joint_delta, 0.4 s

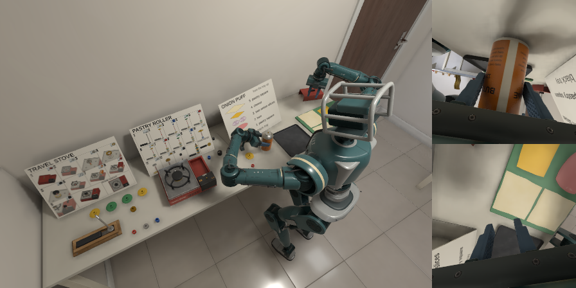R joints 119 72 -95 109 -73 109 -73, 380 -353 201, 0 0 -100, -92 -39 0, 35. L joints 84 46 -95 100 142 -61 99, 391 49 72, -36 -77 -53, 91 -42 0, 65. Torso joints 359. Base. Camera -129 813 1101, 52 -39 -76, -64 -76 -5

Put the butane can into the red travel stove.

R502498501497502503500500 L574526509495535444518490 T498 B500500500
